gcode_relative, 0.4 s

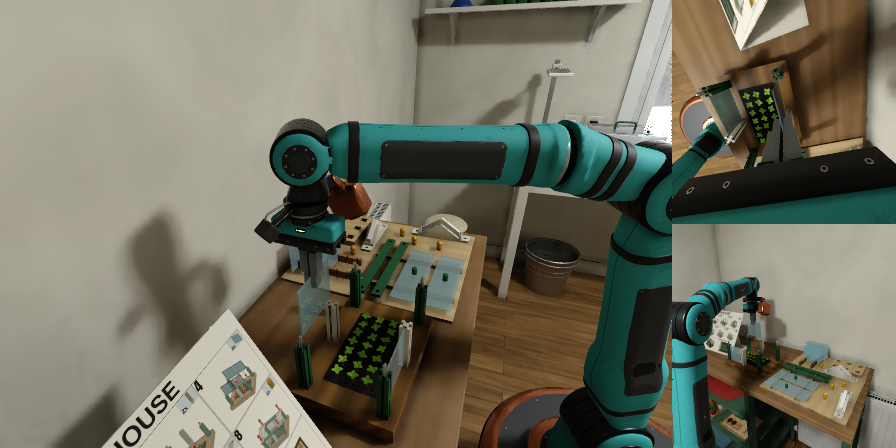R 652 218 233, 0 0 -100, 100 -10 0, 2. Camera 423 697 620, 31 -83 -47, -94 -33 -4

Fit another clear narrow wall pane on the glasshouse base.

G91 G1 X-0.1 Y-0.1 Z-45.0 A0.0 B0.0 C0.0 S0.0
